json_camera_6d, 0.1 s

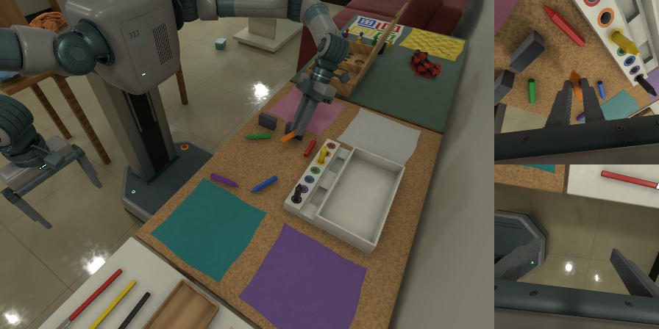R -428 92 674, 0 65 76, -55 63 -55, 128. L 163 -114 901, -32 84 45, 41 55 -73, 18. Base. Camera 711, 0 -66 -76
{"right": {"position": [-0.428, 0.092, 0.674], "rotation": [0.833, 0.422, -0.359, -0.554, 0.629, -0.545], "gripper": 0.128}, "left": {"position": [0.163, -0.114, 0.901], "rotation": [0.852, 0.046, 0.521, 0.414, 0.548, -0.727], "gripper": 0.018}, "base": [0.000, 0.000, 0.000]}

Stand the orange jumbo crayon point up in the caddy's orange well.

{"right": {"position": [-0.428, 0.092, 0.674], "rotation": [0.833, 0.422, -0.359, -0.554, 0.629, -0.545], "gripper": 0.128}, "left": {"position": [0.173, -0.126, 0.883], "rotation": [0.942, 0.024, 0.335, 0.272, 0.532, -0.802], "gripper": 0.010}, "base": [0.000, 0.000, 0.000]}
